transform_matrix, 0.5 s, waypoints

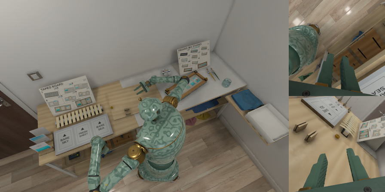R 463 -282 137, 45 84 -30, 66 -9 74, 36. L 342 328 146, 0 0 -100, 100 2 0, 14. Base. Camera -119 449 1382, 32 -48 -82, -84 -54 -1
right matrix: -0.599 0.663 0.449 0.463 0.535 -0.087 0.841 -0.282 0.596 0.743 -0.303 0.137; gripper: 0.036
left matrix: -0.023 1.000 0.002 0.342 1.000 0.023 0.004 0.328 0.004 0.002 -1.000 0.146; gripper: 0.014
base: 0.000 0.000 0.000

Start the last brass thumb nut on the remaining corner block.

right matrix: -0.589 0.803 0.093 0.553 0.458 0.236 0.857 -0.150 0.666 0.547 -0.506 0.115
left matrix: -0.023 1.000 0.003 0.343 1.000 0.023 0.004 0.328 0.004 0.003 -1.000 0.146
